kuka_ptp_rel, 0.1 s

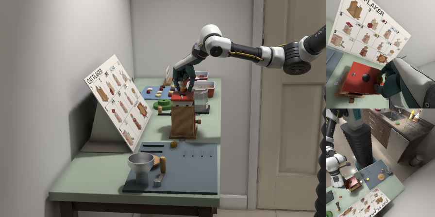R joints 12 49 95 28 -76 37, 475 -542 170, -1 -1 -100, 84 -54 0, 16, tips 15 25 124, 15 68 125, 7 44 71, -10 40 65, -22 40 58. Torso joints 444. Base. Camera 728 986 609, -10 -94 -32, -99 12 -4

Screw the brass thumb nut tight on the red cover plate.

PTP_REL {A1 0.65, A2 1.93, A3 -1.97, A4 8.34, A5 2.13, A6 -10.79}
GRIP(16.0)
SET_middle({middle_x 0.0, middle_y -0.2, middle_z 1.5})
